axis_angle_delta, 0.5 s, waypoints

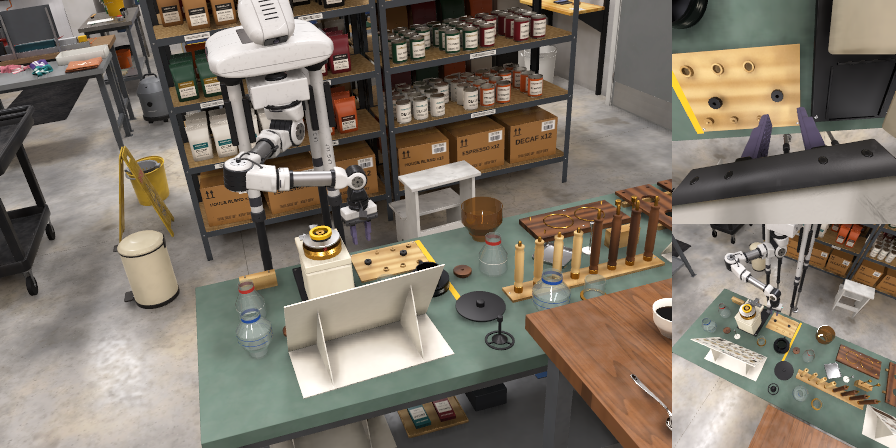R 598 149 113, -1 -1 -100, 16 -99 1, 36. Base. Camera 2274 -205 1117, -87 14 -48, 23 97 -12

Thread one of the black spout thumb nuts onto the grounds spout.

position: 0.1 1.2 -8.1; rotation: 0.47 -0.21 0.86 1.0
base: 0.0 0.0 0.0
